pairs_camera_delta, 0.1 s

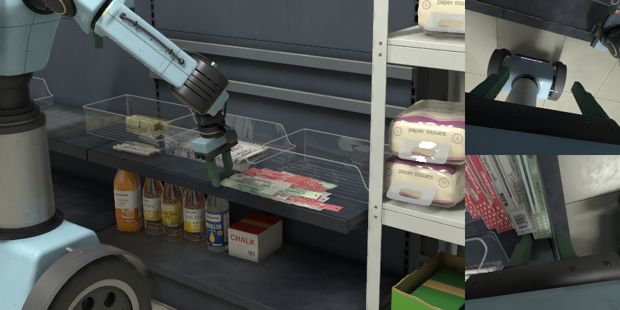R -25 57 1960, 18 91 38, -66 40 -64, 40. L -288 -269 1899, 3 95 31, 76 18 -62, 110. Camera 678, -3 -95 -31

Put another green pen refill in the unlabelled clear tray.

R: position x=+0 y=-1 z=+0 grip=-20
